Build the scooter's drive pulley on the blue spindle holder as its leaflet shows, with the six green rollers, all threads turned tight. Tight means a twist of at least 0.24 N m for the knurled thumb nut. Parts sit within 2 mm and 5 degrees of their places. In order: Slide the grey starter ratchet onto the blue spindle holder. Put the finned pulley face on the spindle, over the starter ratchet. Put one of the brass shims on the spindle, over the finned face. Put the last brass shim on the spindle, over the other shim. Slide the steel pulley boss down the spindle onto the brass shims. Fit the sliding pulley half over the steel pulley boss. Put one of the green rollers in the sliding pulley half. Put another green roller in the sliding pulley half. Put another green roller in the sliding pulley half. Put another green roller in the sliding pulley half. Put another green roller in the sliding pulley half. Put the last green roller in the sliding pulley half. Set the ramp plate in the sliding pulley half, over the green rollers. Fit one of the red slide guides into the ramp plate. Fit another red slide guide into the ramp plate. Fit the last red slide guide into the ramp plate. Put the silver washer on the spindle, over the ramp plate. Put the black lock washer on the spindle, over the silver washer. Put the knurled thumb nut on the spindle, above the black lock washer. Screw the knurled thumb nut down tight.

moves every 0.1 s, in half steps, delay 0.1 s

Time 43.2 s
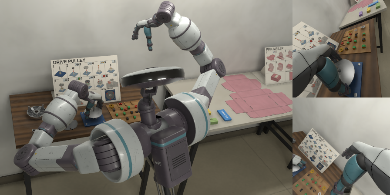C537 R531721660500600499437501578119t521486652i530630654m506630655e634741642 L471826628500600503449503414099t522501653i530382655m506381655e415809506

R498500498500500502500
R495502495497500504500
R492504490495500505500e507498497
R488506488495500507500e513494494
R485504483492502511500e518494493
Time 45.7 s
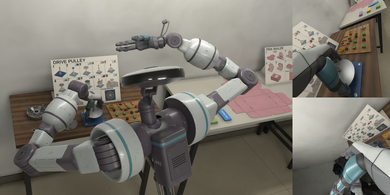C537 R510703626419468451445572544119t521486652i530630654m506630654e674738615 L472826628500600503449503414099t522501653i530382655m506381655e415809506

R519470561394526533500e532508471
R522480577392526533500e522514478 Le499506504
R524496588390526535500
R530512603383528537500
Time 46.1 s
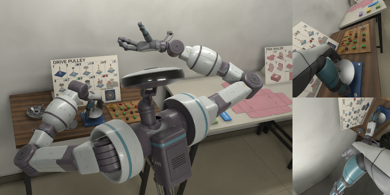C537 R513697639424435492435575508119t521486652i530630654m506630654e678740610 L472826628500600503449503414099t521501653i530382655m506381655e415810506

R532544612382530535500
R536566604391530531500
R539590599391532531500e505510493 Le502500500
R544612592391534529500e505510495
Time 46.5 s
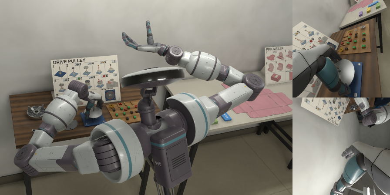C537 R522709665450443566414542471119t521486652i530630654m506630654e681741608 L471826628500600503449503414099t521501653i530382655m506381655e415809506

R550632580389538528500e505510495
R557654567390540524500e503510496 Le496494497
R554656547398542522500e500508498
R553650530403542521500e497504504
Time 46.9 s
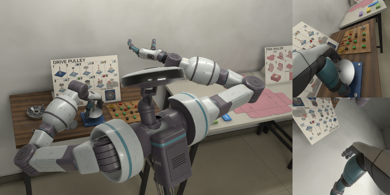C537 R535739680480499598402503480119t521486652i530630654m506630654e681743606 L471826628500600503449503414099t521501653i530382655m506381655e415808506

R546644517407540519500
R540626505413538518500
R529606497421536518500
R521590494427536519500
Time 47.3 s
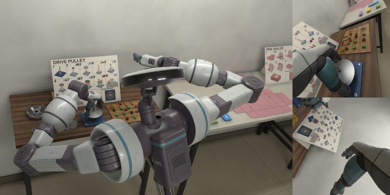C537 R544767681501554584402485511119t521486652i530630654m506630654e680743608 L471826628500600503449503414099t521501653i530382655m506381655e415809506

R512574492434534518500
R506560491438530519500
R500548490444528518500
R498536489448528517500
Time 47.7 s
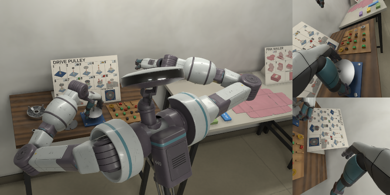C537 R546781679506582557408482536119t521486652i530630654m506630654e678742610 L471826628500600503449503414099t521501653i530382655m506381655e415809506

R494528487452526516500
R492522488457526514500
R492518488461524513500
R492514488465520512500
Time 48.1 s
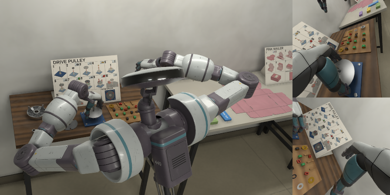C537 R545787675504596527419487557119t521486652i530630654m506630654e675742614 L472826628500600503449503414099t521501653i530382655m506381655e415809506

R492510490470518511500
R492508490474516507500
R493504493479514506500
R493504493483512505500
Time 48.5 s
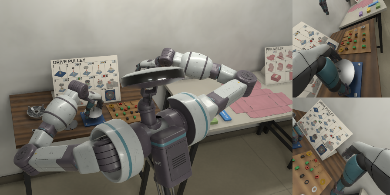C537 R543789672499600507428495569119t521486652i530630654m506630654e673741616 L472826628500600503449503414099t521501653i530382655m506381655e415809506

R495502495487510506500
R497502495489506504500
R498500498494504501500
hold
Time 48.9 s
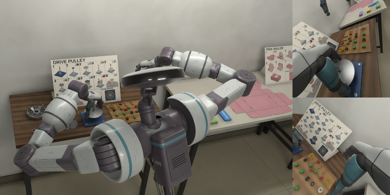C537 R542790671496600498432499573119t521486652i530630654m506630654e672741617 L471826628500600503449503414099t521501653i530382655m506381655e415809506

R500500500500500500500
hold
hold
hold
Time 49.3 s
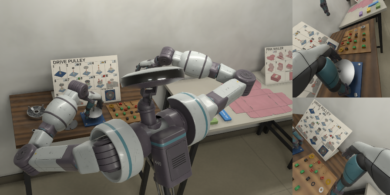C537 R541790671496600497432499574119t521486652i530630654m506630654e672741617 L471826628500600503449503414099t521501653i530382655m506381655e415809506

Rm500499500
Ri498500500m500485501
Ri495500500m500448485
Ri493500499m502430456
Ri494500499m503444445
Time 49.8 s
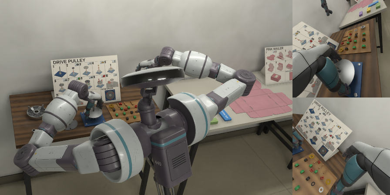C537 R541790671496600497432499574098t521486652i525629653m506580640e672741617 L471826628500600503449503414099t521501653i530382655m506381655e415809506

Rm503474458
hold
Rm500498492
Rm500500494
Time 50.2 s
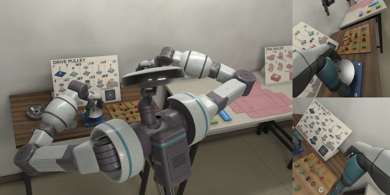C537 R541790671496600497432499574085t522486652i522629653m509554598e672741617 L471826628500600503449503414099t521501653i530382655m506381655e415809506

hold
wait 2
Rt500501500i500495501 L500500500t501471500i498519501m501511499
Rt500504501i500489502 Lt500487501i499508501m501505500
Rt500507501i500486502 Lt500501500i501500500m500500501
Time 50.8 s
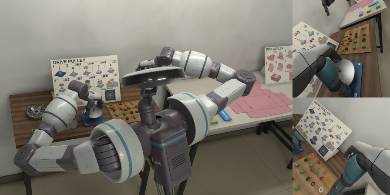C537 R541790671496600497432499574083t522487652i522627653m509554593e672741617 L471826628500600503449503414099t522501653i530382655m506381654e415809506

Rt500509501i500487501 Li500499500m500499500
Rt499511500i499488500 Li500499500m500499500
Rt499511500i499489500 Lt500499500
Rt500511500i500489494 Lt500501500i500498500m500498500
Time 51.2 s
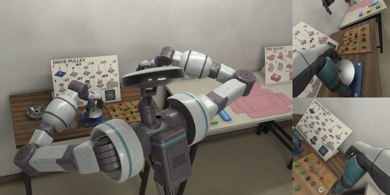C537 R541790671496600497432499574066t522496653i522612655m509554593e672741617 L472826628500600503449503414104t521504653i530380655m506380655e415809506

Rt500511500i501489488 Lt500505500i500494500m500494500
Rt501510499i503490484 Lt500509500i500491499m500491500
Rt501510492i503491486 Lt500509499m500492500
Rt502512484i501497492
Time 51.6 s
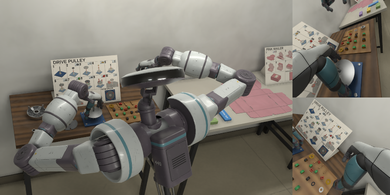C537 R541790671496600497432499574045t521510653i523596643m509554593e672741617 L471826628500600503449503414115t521509653i531373654m506374655e415809506

Rt502510482i501497497
Rt501508487i500497499
hold
Rt500503498
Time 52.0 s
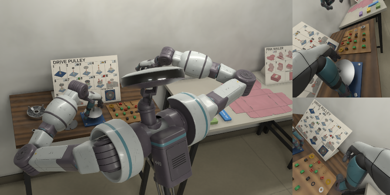C537 R541790671496600497432499574029t524523635i525591635m509554593e672741617 L471826628500600503449503414119t521514652i530370653m506370655e415809506

hold
Rt500502500
Rt500501500i500501500
Rt500501500i500501500
R500494500i500500501 L500488500
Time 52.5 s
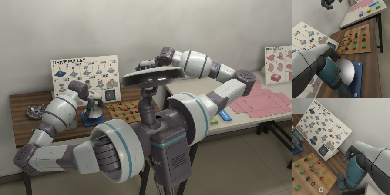C537 R541790671496600497432499574024t524527633i525589635m509554593e672741617 L471826628500600503449503414119t521514652i530370653m506370655e415809506

R500488500i500499500 L500472500
R504486503 L492458497
R509490508 L479456492
R514500513 L448460482500502500500
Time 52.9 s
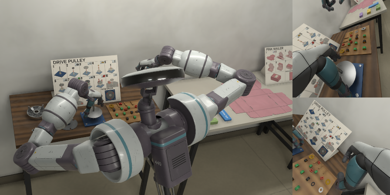C537 R542788671496600497432499574023t524527633i525588635m509554593e672741617 L471821627500600503449503414119t521514652i530370653m506370655e413806507

R514512515 L418466471498504500500
R512528512 L389472461498504500500
R508540510 L378474455498506500500
R507558507500498502500 L372474454498506500500
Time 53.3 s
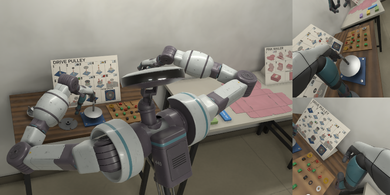C537 R544790673496600497432499573023t524527633i525588635m509554593e673741616 L457815623500600503447503415119t521514652i530370653m506370655e408802500

R507570507 L374474456498506500500
R507584505 L376474457498504500500
R505588505 L374474456498504502500e472462454
R502592502 L372474454496504501500e473460460
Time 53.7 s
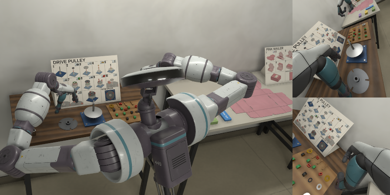C537 R546803675495600497431499573023t524527633i525588635m509554593e674743615 L431809614501600503444502418119t521514652i530370653m506370655e401796489

R500592500500498502500 L372474454496506501500e478462467
R500592500 L382478458498506500500e482468474
R502586502 L393478464
R502574500500498500500 L418492471498502502500
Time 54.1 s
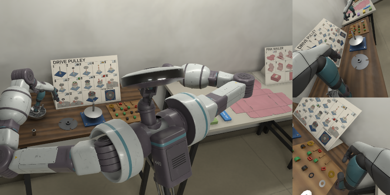C537 R546822675494600496431499572023t524527633i525588635m509554593e672744616 L406804606500600501440501420119t521514652i530370653m506370655e397789482

R500560500 L447500480498502502500
R500544500e492498511 L473506491
R500530500
R500514500
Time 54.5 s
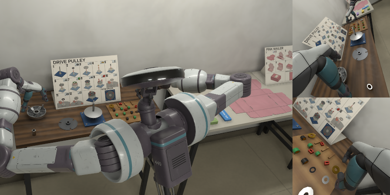C537 R546835675495600496430499572023t524527633i525588635m509554593e670746619 L393804601501600501439501421119t521514652i530370653m506370655e395786480

hold
hold
hold
hold
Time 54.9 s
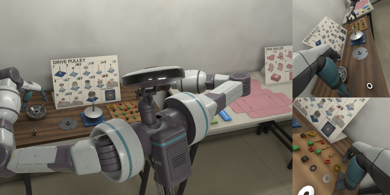C537 R546837675494600496430499572023t524527633i525588635m509554593e670745619 L393804602500600500439500421119t521514652i530370653m506370655e395786480

R498500500
R496502497
R495504495
R493506495500500502500
R493506495
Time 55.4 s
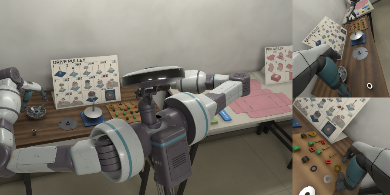C537 R546837674494600496430499572023t524527633i525588635m509554593e669745619 L393804602500600500439500421119t521514652i530370653m506370655e395786480

R493506495
R495508495
R497510495
R498512498
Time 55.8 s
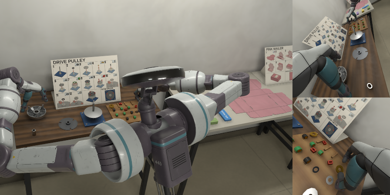C537 R544838673493600496430498572023t524527633i525588635m509554593e668746620 L393804602500600500439500421119t521514652i530370653m506370655e395786480

R498512500
R500512500
R500510500
R500508500
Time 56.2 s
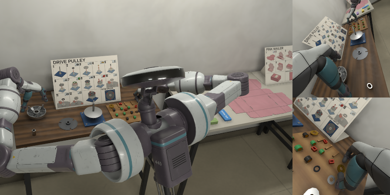C537 R544841673494600496430498572023t524527633i525588635m509554593e668746621 L393804602500600500439500421119t521514652i530370653m506370655e395786480

R500500500
Ri500501500
hold
hold
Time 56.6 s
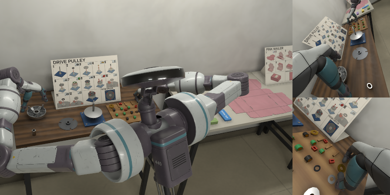C537 R544841673494600496430498572023t524527633i525588635m509554593e668746621 L393804602500600500439500421119t521514652i530370653m506370655e395786480

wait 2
Rt500502500i500498500
Rt500505500i500495500
hold
Ri500495500
Rt500502500i500495500
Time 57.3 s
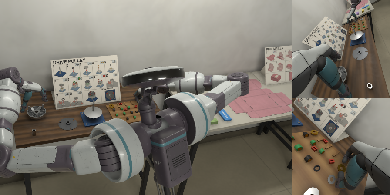C537 R544841673494600496430498572018t524531633i525585635m509554593e668746621 L393804602500600500439500421119t521514652i530370653m506370655e395786480

hold
Rt500502500i500495500
Rt500503500i500495500
Rt500503500
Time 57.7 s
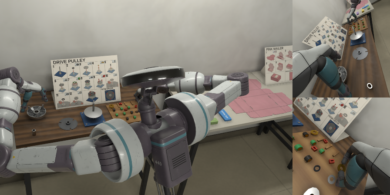C537 R544841673494600496430498572014t524533633i526580635m509554593e668746621 L393804602500600500439500421119t521514652i530370653m506370655e395786480

Rt500500499i500499500
Rt500501499i500499499m500500497
Rm500499496
R500498500t500502499i500497499
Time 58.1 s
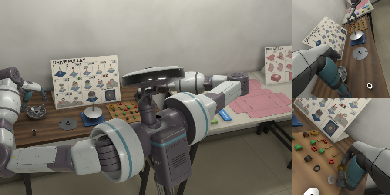C537 R544841673494600496430498572013t524533633i526579635m509554591e668746621 L393804602500600500439500421119t521514652i530370653m506370655e395786480

R500488500m500500496
R496476497
R487464492m500501497
R473456481
